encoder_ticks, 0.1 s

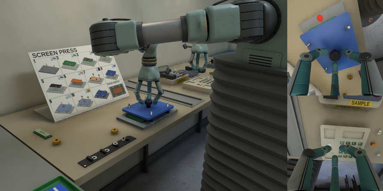R joints 93 37 -102 91 -116 95 -52, 542 -212 920, 0 0 -100, -24 -97 0, 25, tips 0 -20 147, 18 10 147, -18 10 146. L joints 79 54 -94 122 -133 99 -122, 405 246 874, 0 0 -100, -95 -32 0, 43, tips 0 29 147, 25 -15 147, -25 -15 146. Torso joints 375. Base. Camera -328 826 1229, 75 -57 -34, -60 -80 0
3104,2472,886,3081,723,3125,1460,25,0,-20,147,18,10,147,-18,10,146,2950,2659,980,3438,536,3180,656,43,0,29,147,25,-15,147,-25,-15,146,375,0,0,2048

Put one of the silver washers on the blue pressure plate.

3104,2472,886,3082,723,3125,1460,25,0,-20,147,18,10,147,-18,10,146,2978,2663,988,3449,556,3203,648,43,0,29,147,26,-15,147,-25,-15,146,375,0,0,2048
